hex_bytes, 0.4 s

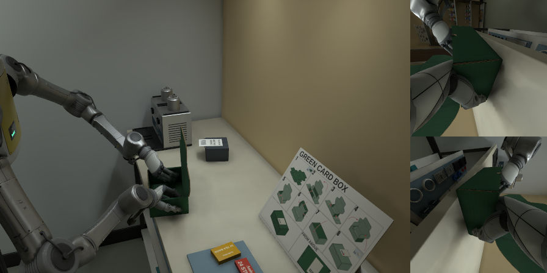R -106 798 1043, 77 62 16, -20 -1 98, 6, tips 17 43 133, 24 65 133, 6 64 134, -11 65 131. L -143 805 1256, 76 62 18, -23 -1 97, 4, tips 16 -35 134, 24 -55 135, 6 -56 134, -11 -56 131. Base. Camera 1651, 0 43 90, 100 1 0

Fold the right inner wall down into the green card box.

7677788D17467FB76EFED80080280C8008008008027EB7FF8007ED7F57E576C82E7297FD762FFF8008008008008008008008008008008008007FF801803
